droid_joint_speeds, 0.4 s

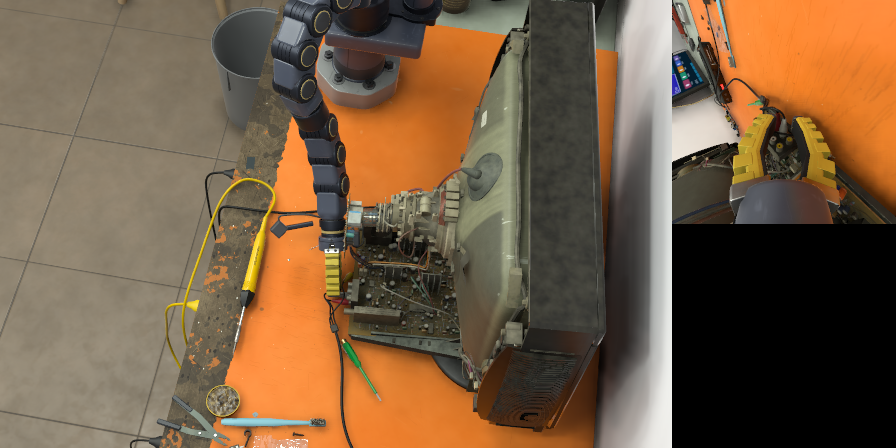R joints -9 20 21 30 157 16 69, 491 40 41, 74 17 -64, -65 -3 -76, 20. Camera 1390 167 1752, -51 -7 -86, -18 98 2

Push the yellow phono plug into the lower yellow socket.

[0.38, 0.00, 0.13, -0.05, -1.10, -0.14, 0.40, 0.80]
